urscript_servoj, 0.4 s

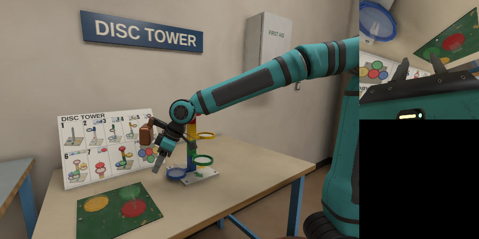R joints -60 -7 119 4 41 -11, 352 526 92, 18 41 -89, -93 36 -2, 54. Camera -235 631 369, 93 -31 -18, -32 -95 -2
servoj([-1.0485, -0.1216, 2.0765, 0.0695, 0.7175, -0.1967])
rq_move(129)

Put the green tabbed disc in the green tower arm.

servoj([-1.0032, -0.0053, 1.9960, 0.5111, 0.7820, -1.0162])
